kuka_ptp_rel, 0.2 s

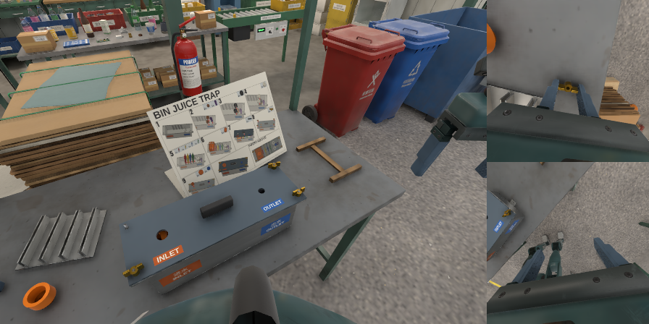R joints 97 72 -78 116 -80 106 46, 379 -328 318, 0 -1 -100, 0 -100 1, 96. L joints 77 96 -117 89 -87 50 8, 259 594 15, 0 0 -100, -29 96 0, 35. Torso joints 496. Base. Camera 111 3 577, 72 2 -69, 3 -100 0

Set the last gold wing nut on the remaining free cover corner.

R: PTP_REL {A1 -0.01, A2 0.06, A3 0.00, A4 0.03, A5 0.00, A6 -0.02, A7 -0.03}
L: PTP_REL {A1 0.40, A2 1.03, A3 1.23, A4 1.24, A5 -0.89, A6 1.57, A7 0.81}
L: GRIP(24.6)
